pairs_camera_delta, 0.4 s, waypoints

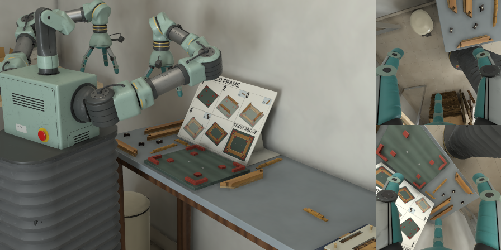R -96 -132 2044, -1 95 32, -82 -19 54, 142, tips 0 -82 147, 71 41 147, -71 41 147. L -360 -240 2320, -1 95 32, 82 19 -54, 142, tips 0 82 147, 71 -41 147, -71 -41 147. Base. Camera 816, 1 -95 -32

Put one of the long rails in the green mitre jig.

R: position x=-2 y=-1 z=+4 rotation rx=-0.2 ry=+0.0 rz=-0.1 | L: position x=-1 y=+1 z=+4 rotation rx=-0.2 ry=+0.0 rz=-0.1 | base forward=+34 left=+65 turn_left=-4.4
